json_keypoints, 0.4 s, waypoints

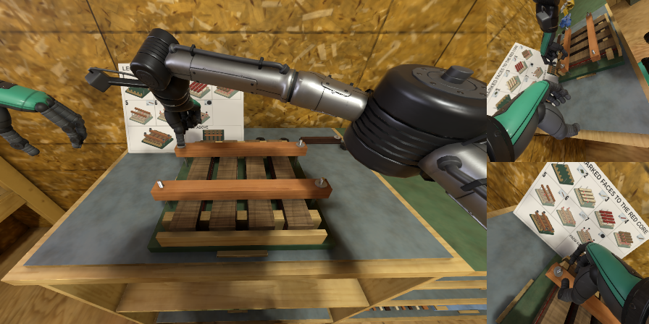R 573 162 513, 1 0 -100, 98 19 1, 19, tips 17 23 107, 17 71 108, 7 44 69, -10 41 61, -22 40 55. L 474 391 558, 0 0 -100, -44 90 0, 55, tips 15 -12 124, 21 -82 126, 4 -81 125, -13 -82 122, -28 -84 109. Base. Head 0 26. Camera 191 1 741, 78 0 -63, 0 -100 0
{"right": {"points": [572.4, 161.6, 633.1, 553.7, 158.3, 513.0, 592.4, 165.7, 513.2], "thumb": [16.8, 22.8, 106.8], "index": [16.9, 70.5, 108.0], "middle": [6.5, 43.9, 68.8], "ring": [-10.1, 41.3, 60.7], "little": [-21.8, 39.8, 55.2]}, "left": {"points": [474.1, 391.5, 677.7, 457.4, 424.9, 557.6, 490.5, 357.7, 557.7], "thumb": [15.1, -11.8, 124.2], "index": [21.4, -81.8, 125.6], "middle": [3.9, -81.5, 125.3], "ring": [-12.7, -82.0, 122.0], "little": [-27.9, -83.8, 109.1]}, "base": [0.0, 0.0, 0.000], "head": [0.000, 0.452]}

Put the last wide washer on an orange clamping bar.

{"right": {"points": [591.5, -2.0, 648.7, 572.2, -3.9, 528.7, 611.5, 1.3, 528.8], "thumb": [16.7, 22.5, 107.1], "index": [16.8, 71.1, 108.0], "middle": [6.5, 43.9, 73.8], "ring": [-10.1, 41.2, 64.4], "little": [-21.1, 39.7, 58.7]}, "left": {"points": [474.2, 390.4, 678.0, 457.7, 423.7, 558.0, 490.5, 356.8, 558.0], "thumb": [15.1, -12.1, 124.2], "index": [21.4, -82.0, 125.6], "middle": [3.8, -82.2, 125.1], "ring": [-12.8, -82.5, 122.0], "little": [-27.8, -84.0, 109.1]}, "base": [-0.1, 0.0, 0.000]}
